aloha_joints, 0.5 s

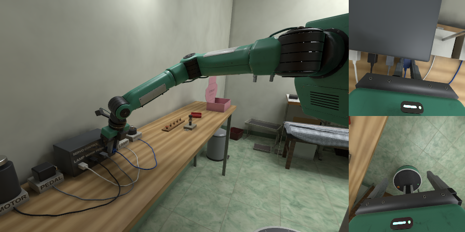R joints 95 30 -84 100 -85 98 -109, 572 -90 1108, 0 0 -100, 0 -100 0, 110. L joints 85 23 115 85 114 59 106, 388 804 850, 24 25 -94, 72 -70 0, 19. Torso joints 677. Base. Camera -332 711 1216, 92 -24 -30, -25 -97 0
[1.481, 0.408, 2.012, 1.476, 1.995, 1.033, 1.854, 0.17, 1.649, 0.516, -1.460, 1.740, -1.479, 1.706, -1.908, 1.00, 0.677, 0.000, 0.000, 0.000]

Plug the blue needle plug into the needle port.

[1.482, 0.408, 2.012, 1.479, 1.996, 1.034, 1.853, 0.36, 1.650, 0.518, -1.460, 1.741, -1.479, 1.706, -1.907, 1.00, 0.677, 0.000, 0.000, 0.000]
